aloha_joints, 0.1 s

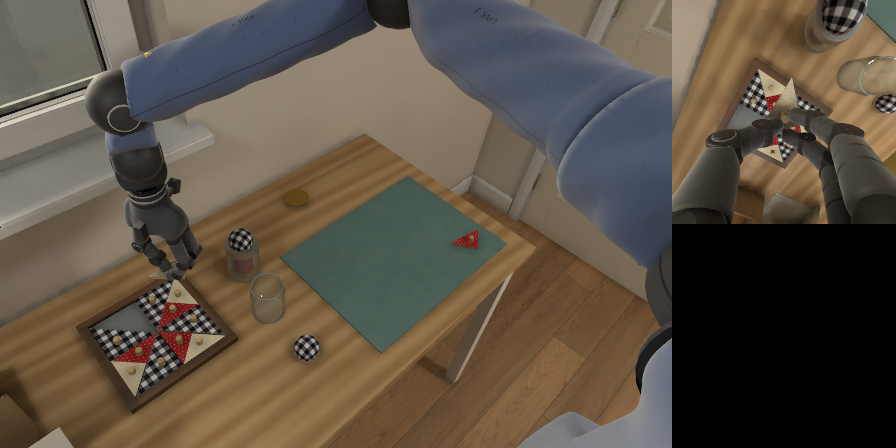R joints 91 42 -109 94 -72 0 -49, 789 -296 930, -2 0 -100, -98 -18 2, 1, tips 0 -12 177, 15 15 179, -15 8 177. Torso joints 830. Camera 266 100 1691, 29 -63 -72, -88 -47 6
[1.584, 0.736, -1.903, 1.638, -1.254, -0.002, -0.858, 0.01, 0.000, -0.012, 0.177, 0.015, 0.015, 0.179, -0.015, 0.008, 0.177, 0.830]

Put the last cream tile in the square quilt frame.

[1.545, 0.647, -1.904, 1.527, -1.222, -0.004, -0.874, 0.00, 0.000, -0.008, 0.175, 0.015, 0.009, 0.177, -0.015, 0.008, 0.177, 0.829]
